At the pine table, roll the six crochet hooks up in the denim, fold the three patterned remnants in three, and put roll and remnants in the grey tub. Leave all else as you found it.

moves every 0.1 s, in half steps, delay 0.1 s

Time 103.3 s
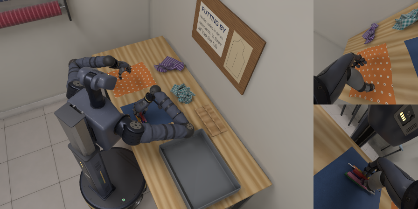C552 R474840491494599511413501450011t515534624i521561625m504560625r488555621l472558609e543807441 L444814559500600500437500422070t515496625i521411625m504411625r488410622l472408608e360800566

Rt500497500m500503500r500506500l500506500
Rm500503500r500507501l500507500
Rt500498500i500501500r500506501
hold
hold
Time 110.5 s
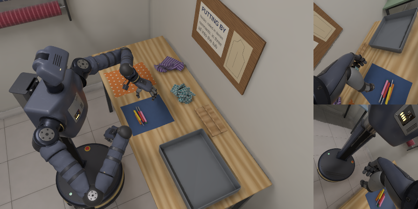C552 R440807423507599511413500550019t515530624i521564625m504564625r488564622l472567609e430775338 L484782483500600500401500515070t515496625i521411625m504411625r488410622l472408608e448767559

B500500555
L497498503 B500500564
R501500502 L501500502 B500500570
R503500501 B500500573
B500500574
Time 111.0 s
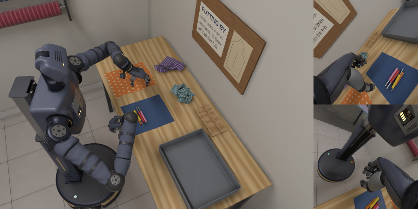C552 R444807441504599512404501529019t515530624i521564625m504564625r488564622l472567609e452775354 L473782509500600500400500492070t515496625i521411625m504411625r488410622l472408608e423767574

B500500573
L498500501 B500500568
B500500560
B500500550
B500500538
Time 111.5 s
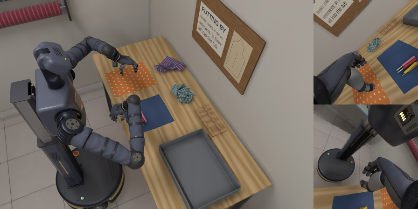C552 R443807461501599512400501504019t515530624i521564625m504564625r488564622l472567609e474775380 L454782534500600500405500468070t515496625i521411625m504411625r488410622l472408608e388767585

L501498497 B500500524
B500500510
R500500496 L503500497
hold
hold
